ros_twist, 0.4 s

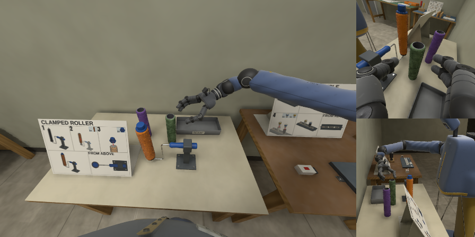R 612 49 968, -44 79 -43, 86 51 7, 84, tips 0 -54 176, 15 52 178, -15 52 178. Camera 138 7 1388, 71 12 -69, 16 -99 0

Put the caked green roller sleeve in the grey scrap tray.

twist: {linear: {x: 0.011, y: -0.010, z: -0.104}, angular: {x: 0.28, y: 0.32, z: -0.21}}
gripper: {position: 0.084}
thumb: {thumb_x: 0.000, thumb_y: 0.000, thumb_z: 0.000}
index: {index_x: 0.000, index_y: 0.000, index_z: 0.000}
middle: {middle_x: 0.000, middle_y: 0.000, middle_z: 0.000}
